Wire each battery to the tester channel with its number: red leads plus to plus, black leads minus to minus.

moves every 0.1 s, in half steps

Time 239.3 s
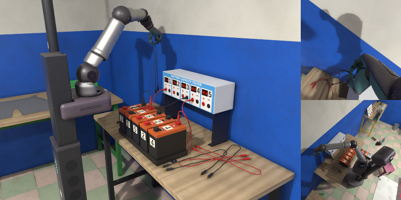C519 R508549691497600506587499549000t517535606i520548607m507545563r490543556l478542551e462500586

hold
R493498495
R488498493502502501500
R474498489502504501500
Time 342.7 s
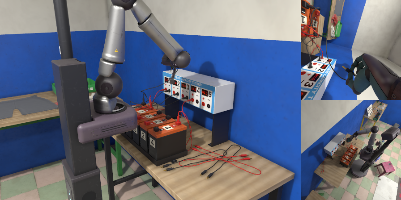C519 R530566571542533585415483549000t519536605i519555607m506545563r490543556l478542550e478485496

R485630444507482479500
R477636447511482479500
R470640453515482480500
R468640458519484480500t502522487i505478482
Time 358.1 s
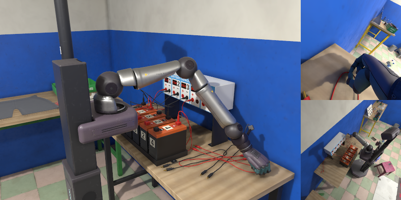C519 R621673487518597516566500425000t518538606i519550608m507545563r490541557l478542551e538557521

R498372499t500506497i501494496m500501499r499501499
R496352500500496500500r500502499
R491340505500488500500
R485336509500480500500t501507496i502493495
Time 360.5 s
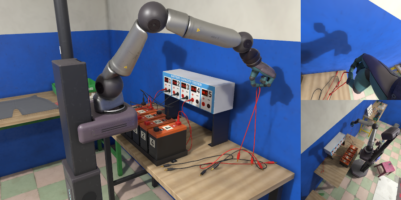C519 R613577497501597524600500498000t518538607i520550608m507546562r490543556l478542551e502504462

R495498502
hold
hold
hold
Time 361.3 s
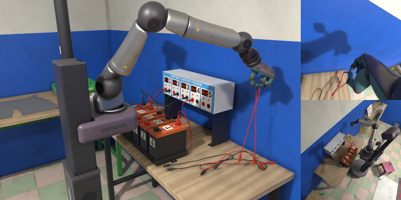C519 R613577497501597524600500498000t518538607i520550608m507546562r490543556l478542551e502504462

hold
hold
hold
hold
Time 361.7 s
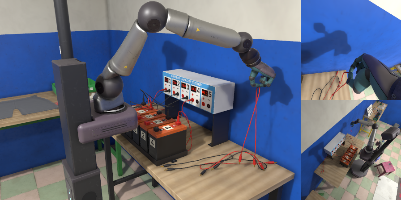C519 R613577497501597524600500498000t518538607i520550608m507546562r490543556l478542551e502504462

hold
hold
hold
hold
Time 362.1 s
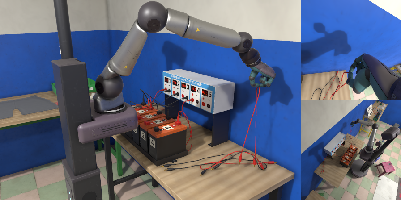C519 R613577497501597524600500498000t518538607i520550608m507546562r490543556l478542551e502504462

hold
hold
hold
R493480501
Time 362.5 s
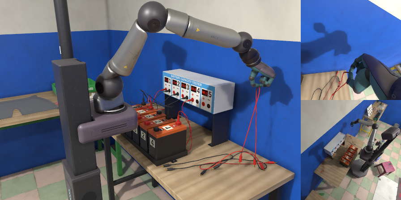C519 R613577497501597524600500498000t518538607i520550608m507546562r490543556l478542551e502504462

R487458499
R479424498
R473402497t501511494i502489492e461474505
R468386498t500507496i501492495e456470507
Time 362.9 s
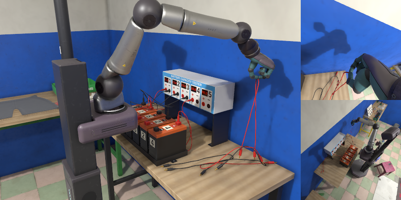C519 R610566497501597524600500498000t518538607i520550608m507546562r490543556l478542551e498501463

R468384499t501508495i502491494e457472510
R472398499t501510495i502490493e465476511
R477420499t501511494i502489492e474482511
R485448500t502512493i503488491e484490506
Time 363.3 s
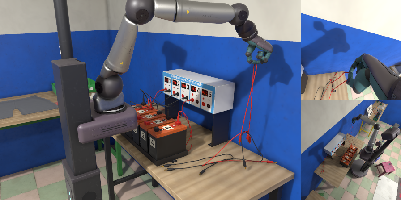C519 R606551496501597524600500498000t518538607i519550608m507546562r490543556l478542551e492497464

R490472498t502513493
hold
hold
hold
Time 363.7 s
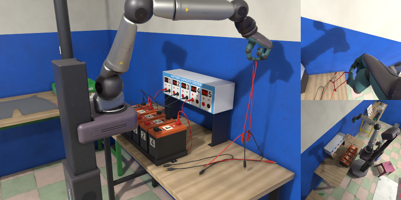C519 R606549496501597524600500498000t518538607i519550608m507546562r490543556l478542551e491496465

hold
hold
hold
hold
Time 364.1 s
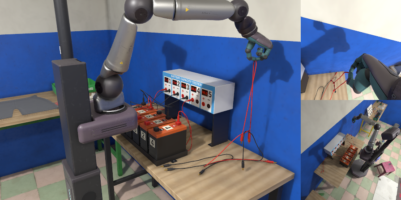C519 R606549496501597524600500498000t518538607i519550608m507546562r490543556l478542551e491496465

hold
hold
hold
hold
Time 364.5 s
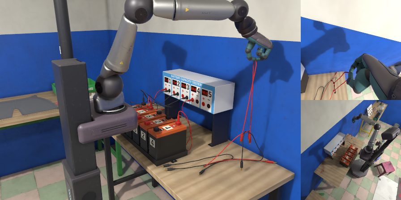C519 R606549496501597524600500498000t518538607i519550608m507546562r490543556l478542551e491496465

hold
hold
hold
hold
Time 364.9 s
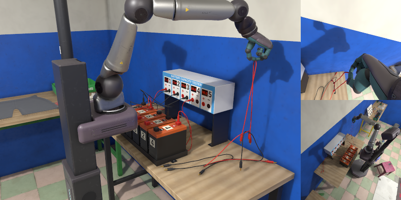C519 R606549496501597524600500498000t518538607i519550608m507546562r490543556l478542551e491496465

hold
hold
hold
hold
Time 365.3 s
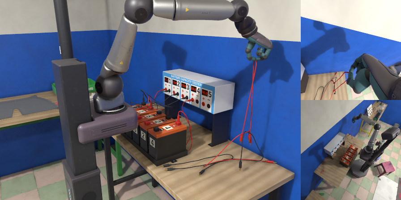C519 R606549496501597524600500498000t518538607i519550608m507546562r490543556l478542551e491496465

hold
R497496501497492497500
R497494503494484493500
R497492503489470489500
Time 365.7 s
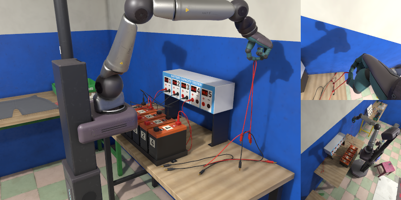C519 R606549497501597523600498503000t518538607i519550608m507546562r490543556l478542551e491496464

R496490505485458485500
R496488505483448480500
R498486506482442477500
R498486506482440477500
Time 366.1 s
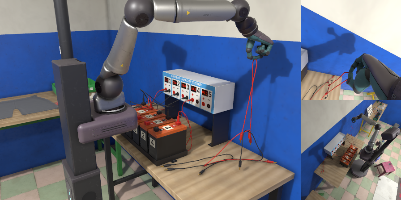C519 R606547497505599516596491526000t518538607i519550608m507546562r490543556l478542551e491499459

R498484506480440476500
R496486505479440478500e518542451
R496486505479438478500
R496486505480438476500
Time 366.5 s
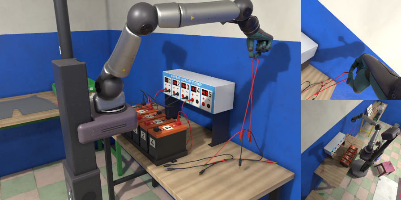C519 R606545498515599507578484560000t518538607i519550608m507546562r490543556l478542551e494505452

R496486505480438476500
R496486505480438476500
R496486505479440478500
R496488505481442479500
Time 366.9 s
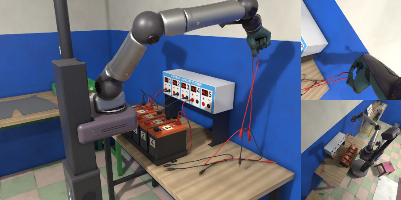C519 R607544498524597503556483581000t518538607i519550608m507546562r490543556l478542551e498512447

R496488505483444480500
R496490505485454483500
R495492502488464486500
R495494502492478492500
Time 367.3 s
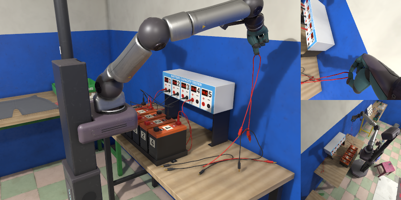C519 R607542498534594503529487595000t518538607i519550608m507546562r490543556l478542551e502516446

hold
hold
hold
hold
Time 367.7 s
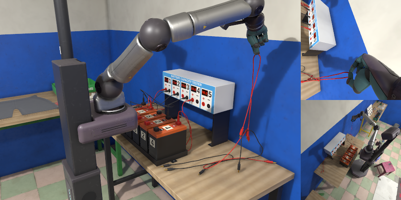C519 R607542499534594503526488596000t518538607i519550608m507546562r490543556l478542551e503517446

hold
hold
hold
hold
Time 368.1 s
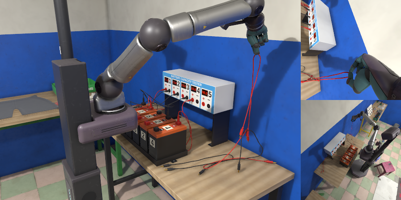C519 R607542499534594503526488596000t518538607i519550608m507546562r490543556l478542551e503517446

R500490506503504499500
R506480511504510500500
R511466520509518499500
R517454527513524499500
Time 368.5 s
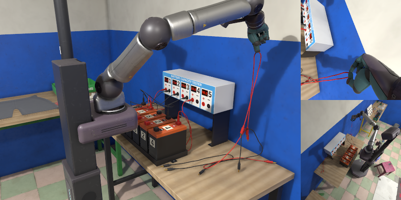C519 R609539500534594503531485594000t518538607i519550608m507546562r490543556l478542551e503516447

R524442532515532500500
R526436535518534499500
R526436535518536499500
R525442534518532499500
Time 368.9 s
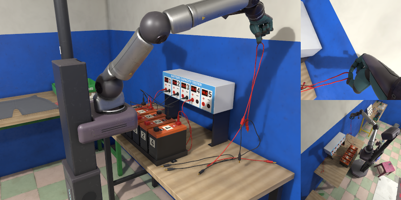C519 R613530506535594506547477585000t518538607i519550608m507546562r490543556l478542551e503512452

R519452527515528500500
R513462521511520500500
R505474513507512499500
hold
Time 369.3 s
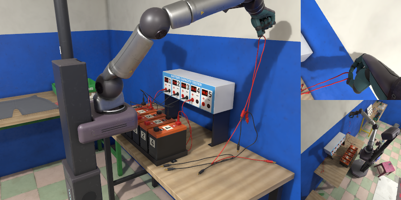C519 R615525509535593508556473578000t518538607i519550608m507546562r490543556l478542551e503509456

R499494502
hold
hold
hold
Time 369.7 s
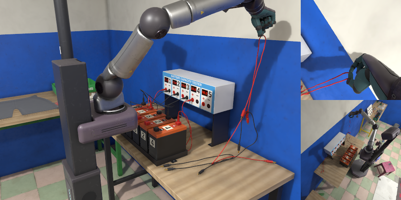C519 R616525509536593508556472578000t518538607i519550608m507546562r490543556l478542551e503508456

hold
hold
hold
hold
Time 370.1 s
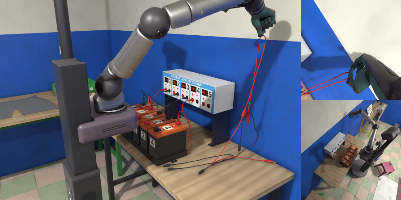C519 R616525509536593508556472578000t518538607i519550608m507546562r490543556l478542551e503509456

hold
hold
hold
hold
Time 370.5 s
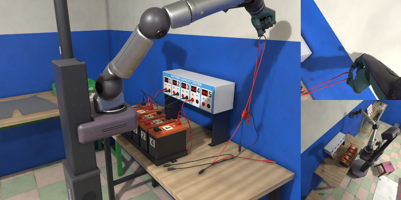C519 R616525509536593508556472578000t518538607i519550608m507546562r490543556l478542551e503509456

hold
hold
hold
hold
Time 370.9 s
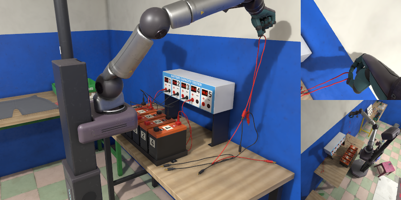C519 R616525509536593508556472578000t518538607i519550608m507546562r490543556l478542551e503509456

hold
hold
R485504494500502504500e495500491
R474510485499504508500e482496486
R455520472501508513500e467490480
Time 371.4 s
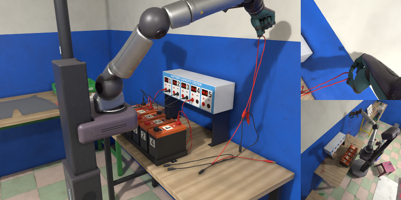C519 R615525509535593508557472577000t518538607i519550608m507546562r490543556l478542551e502508455

R442526462499508517500e454486476
R430532455500510520500
R423536450501510524500
R420540449501512524500t501511494i502489492
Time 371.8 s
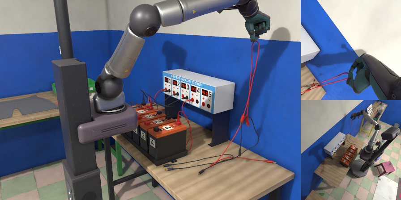C519 R605530502525597506564478574000t518538607i519550608m507546562r490543556l478542551e494506451

R420540447500512526500t501510494i502490493
R420538449500512526500t501511494i502489492
R420540447500512526500t501510495i502490493
R420542447502512527500t501509495i502491494
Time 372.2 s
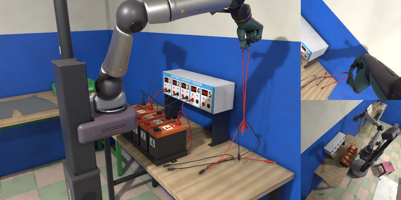C519 R594536494514599505570486570000t518538607i520550609m507546562r490543556l478542551e484503448

R424548448502512525500t500507496i501492495e447494482
R435560458501512522500t501506496i502493495e454498481
R449578466501514518500
R464592476501516513500
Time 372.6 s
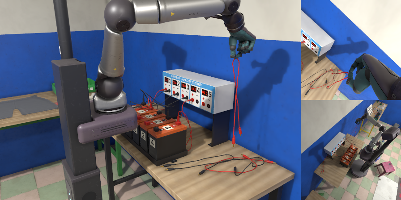C519 R582546486501600505576496565000t518538607i519550608m507546562r490543556l478542551e477502445

R476602485502516512500
R489606500
R499608513500506504500
R509608525
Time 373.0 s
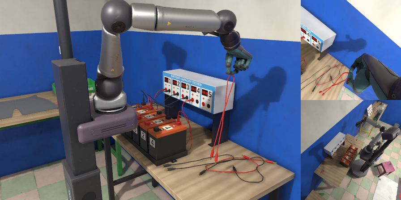C519 R580560484496600506580499559000t518537607i519550608m507546562r490543556l478542551e476503444

R516604535
R523592549499500497500t501508496
R530578563500500494500t501509495i502491494
R537562577499500491500t501510495i502490493e558514516
